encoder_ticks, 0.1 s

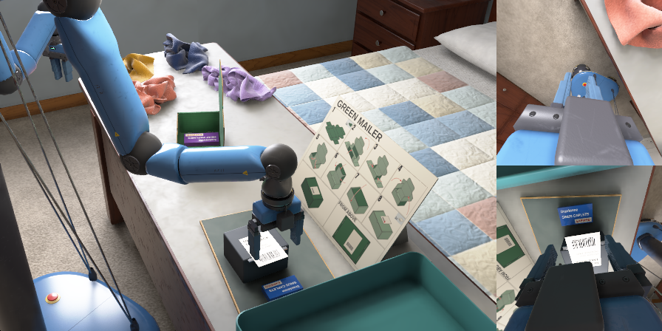R joints 74 12 93 0 -106 42, 199 -628 126, 0 0 -100, -90 44 0, 94. L joints 24 9 102 0 -111 -9, 447 380 147, 0 0 -100, 26 -97 0, 30. Torso joints 690. Base. Camera -639 -1158 1022, 67 48 -57, 59 -81 1
2890,2189,3111,2050,843,2527,94,2324,2149,3210,2051,783,1942,30,690,0,0,2048

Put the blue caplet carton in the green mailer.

2923,2240,3041,2045,865,2538,94,2324,2150,3208,2051,784,1941,30,690,0,0,2048
